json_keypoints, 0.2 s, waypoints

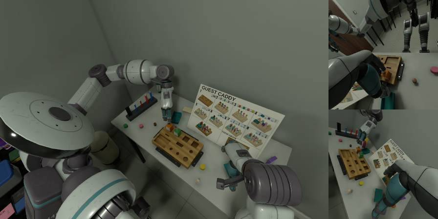R 494 -453 1034, 0 1 -100, 83 56 0, 119, tips 21 -14 152, 30 130 154, 6 130 155. L 623 -23 937, 1 4 -100, 73 68 3, 59, tips 22 -18 153, 33 -97 155, 9 -97 155. Camera 221 -454 1634, 45 50 -74, 63 -76 -13
{"right": {"points": [494.0, -453.6, 1154.3, 435.9, -491.3, 1034.2, 551.4, -413.9, 1034.5], "thumb": [21.3, -13.6, 151.9], "index": [29.9, 129.6, 153.6], "middle": [5.8, 130.3, 154.5]}, "left": {"points": [622.2, -27.5, 1056.5, 652.5, 4.0, 938.0, 594.3, -49.8, 935.3], "thumb": [21.6, -17.7, 153.3], "index": [33.4, -97.4, 154.7], "middle": [9.0, -97.5, 154.6]}}

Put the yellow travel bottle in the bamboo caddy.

{"right": {"points": [494.7, -453.9, 1154.9, 436.0, -491.6, 1035.1, 551.6, -414.5, 1034.8], "thumb": [21.2, -13.5, 151.9], "index": [30.0, 129.5, 153.6]}, "left": {"points": [645.5, -6.8, 1056.6, 661.5, 32.8, 937.7, 631.5, -40.6, 935.6], "thumb": [21.8, -17.2, 153.3], "index": [33.3, -97.5, 154.9], "middle": [9.0, -97.8, 154.6]}}
